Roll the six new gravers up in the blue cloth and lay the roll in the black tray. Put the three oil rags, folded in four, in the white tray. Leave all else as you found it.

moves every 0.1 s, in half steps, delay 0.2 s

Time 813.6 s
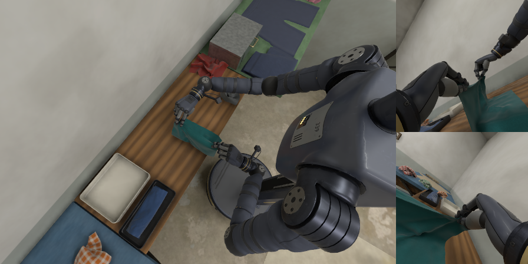C567 R492685336458571443459429443000t513542625i525546624m506551627r490543556l478542551e597661374 L533689310415534540531594486000t514458625i525451625m505450627r490457556l478458551e547669221

R511518521498500501500 L513514520498502496500
R512520519 L512518519498500496500
R512522517 L512518517497500497500
R510522518498500501500 L512518519498500496500
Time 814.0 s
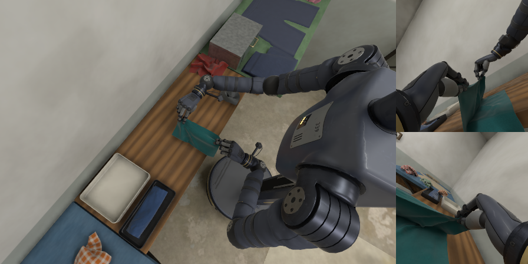C567 R494689340458570442459429443000t513542625i525546624m506551627r490543556l478542551e599661375 L536692315416536540533593485000t514458625i525451625m505450627r490457556l478458551e550671226

R510520518 L512518517498500496500
R509520516 L512518517
R511522515 L510520518499500498500e508504525
R509522516498500501500 L510520518498500496500
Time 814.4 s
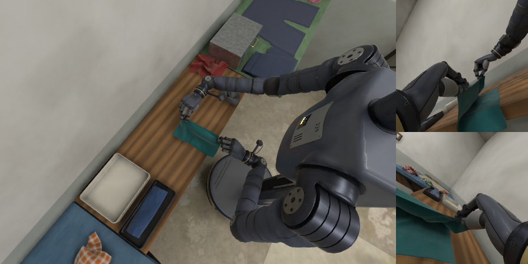C567 R497694344458569442459428444000t513542625i525546624m506551627r490543556l478542551e599662375 L538696319416538539534593484000t514458625i525451625m505450627r490457556l478458551e553672230

R509522516 L509520516
R508524514 L510520513498500496500
R508526514 L510522513
R507526512499500503500 L509524511498500496500
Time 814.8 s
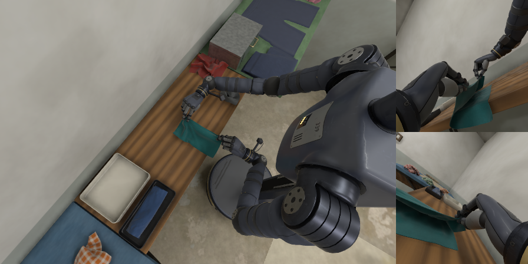C567 R499699348457569441459427445000t513542625i525546624m506551627r490543556l478542551e599662374 L540701323417540539536592484000t514458625i525451625m505450627r490457556l478458551e555673235

R507530512 L507526512498500496500
R507532512 L507528510498500496500
R506526508498498501500 L506524508498500496500
R504520505 L505516507
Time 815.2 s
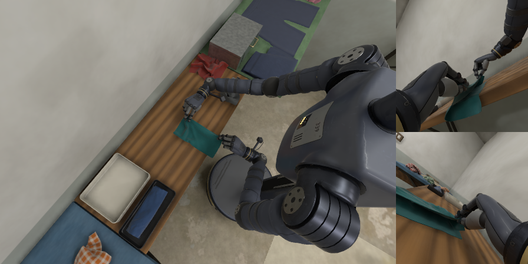C567 R500705351456568441460426445000t513542625i525546624m506551627r490543556l478542551e596661373 L542707326418542539538591483000t514458625i525451625m505450627r490457556l478458551e559673239

R502510504500500500500 L502508504499500498500
hold
hold
hold
